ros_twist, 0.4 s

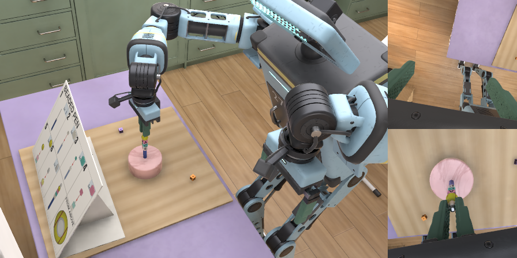R 522 -160 175, 1 1 -100, 9 -100 -1, 11. L 441 351 457, 0 0 -100, 0 -100 0, 110. Base. Camera 839 694 1109, -35 -61 -71, -90 44 6

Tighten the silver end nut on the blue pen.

right_twist: {linear: {x: -0.002, y: 0.001, z: -0.017}, angular: {x: 0.00, y: 0.00, z: 0.00}}
right_gripper: {position: 0.000}
left_twist: {linear: {x: 0.000, y: 0.000, z: 0.000}, angular: {x: 0.00, y: 0.00, z: 0.00}}
left_gripper: {position: 0.110}
cmd_vel: {linear: {x: 0.000, y: 0.000}, angular: {z: 0.000}}
